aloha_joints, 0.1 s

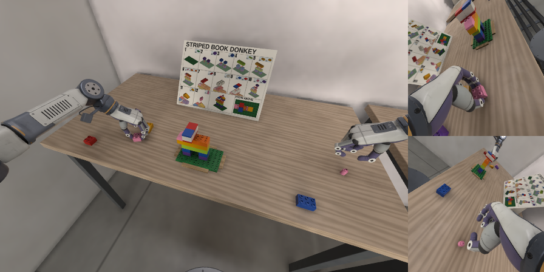R joints 89 93 -89 96 125 -76 -70, 417 -461 840, 0 0 -100, 35 94 0, 18, tips 17 23 106, 17 70 108, 6 43 74, -10 40 66, -22 39 59. L joints 77 46 -79 68 115 -74 -71, 609 254 769, 0 0 -100, -6 100 0, 29, tips 15 -23 125, 24 -66 126, 6 -66 126, -10 -40 67, -21 -39 59. Torso joints 533. Base. Head -2 46. Camera 131 -3 1246, 70 -2 -71, -3 -100 0
[1.337, 0.808, -1.378, 1.194, 2.015, -1.284, -1.235, 0.30, 0.015, -0.023, 0.125, 0.024, -0.066, 0.126, 0.006, -0.066, 0.126, -0.010, -0.040, 0.067, -0.021, -0.039, 0.059, 1.558, 1.615, -1.553, 1.683, 2.175, -1.328, -1.224, 0.19, 0.017, 0.023, 0.106, 0.017, 0.070, 0.108, 0.006, 0.043, 0.074, -0.010, 0.040, 0.066, -0.022, 0.039, 0.059, 0.533, 0.000, 0.000, 0.000, -0.034, 0.796]

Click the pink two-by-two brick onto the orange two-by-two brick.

[1.337, 0.808, -1.378, 1.194, 2.016, -1.284, -1.236, 0.13, 0.016, -0.041, 0.120, 0.023, -0.058, 0.123, 0.006, -0.059, 0.122, -0.010, -0.040, 0.064, -0.021, -0.040, 0.058, 1.558, 1.615, -1.553, 1.683, 2.175, -1.328, -1.223, 0.19, 0.017, 0.023, 0.106, 0.017, 0.070, 0.107, 0.006, 0.043, 0.075, -0.010, 0.040, 0.065, -0.021, 0.039, 0.059, 0.533, 0.000, 0.000, 0.000, -0.035, 0.796]
